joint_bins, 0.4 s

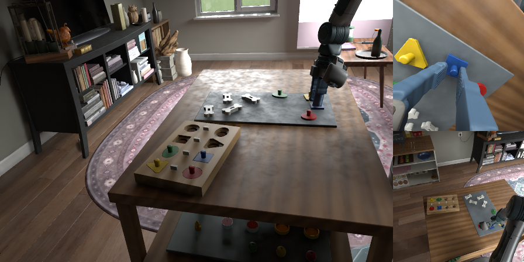R joints 37 30 127 24 22 -76, 396 -227 34, 12 11 -99, -28 96 7, 25. Torso joints 153. Base. Camera 483 920 529, 29 -83 -47, -96 -28 -8

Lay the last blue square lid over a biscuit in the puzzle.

128 129 128 128 128 128 37 128 128 128 128
